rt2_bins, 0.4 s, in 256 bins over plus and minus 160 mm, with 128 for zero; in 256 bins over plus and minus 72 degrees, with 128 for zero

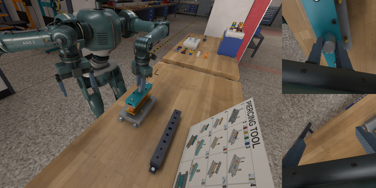R 338 -346 203, 0 1 -100, 17 98 1, 104. L 459 -90 159, 0 0 -100, 97 -26 0, 26. Base. Camera 829 -537 549, -50 62 -61, 75 66 6

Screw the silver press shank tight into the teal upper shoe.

0 128 128 128 128 128 128 13 128 128 128 128 128 42 218 128 128 128
